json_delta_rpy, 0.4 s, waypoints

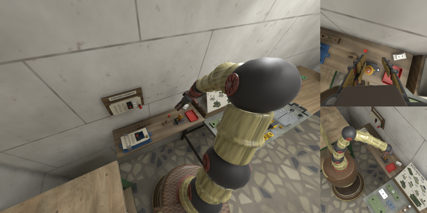R 586 -63 1059, 28 23 -93, 58 -81 -2, 55. Camera 53 179 1718, 64 -9 -76, -15 -99 0

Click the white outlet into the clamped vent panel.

{"arm": {"position": {"x": 57.0, "y": -102.9, "z": -15.9}, "rotation": {"roll": -0.7, "pitch": -0.1, "yaw": 6.2}}}
